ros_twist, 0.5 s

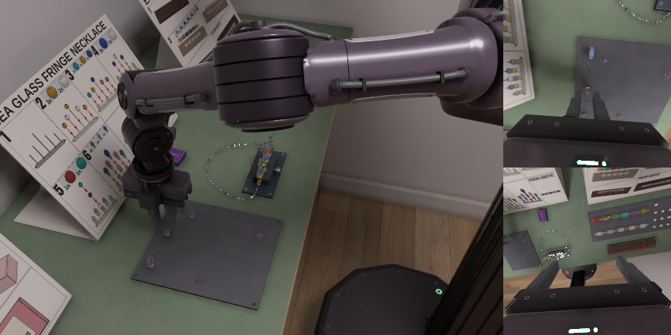R 539 -165 361, 0 0 -100, 0 -100 0, 110. L 556 281 52, 0 0 -100, -100 -10 0, 21. Camera 206 757 724, 25 -68 -68, -94 -35 1

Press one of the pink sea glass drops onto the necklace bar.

right_twist: {linear: {x: 0.000, y: 0.000, z: 0.000}, angular: {x: 0.00, y: 0.00, z: 0.00}}
right_gripper: {position: 0.110}
left_twist: {linear: {x: -0.002, y: -0.005, z: 0.000}, angular: {x: 0.00, y: 0.00, z: 0.00}}
left_gripper: {position: 0.021}
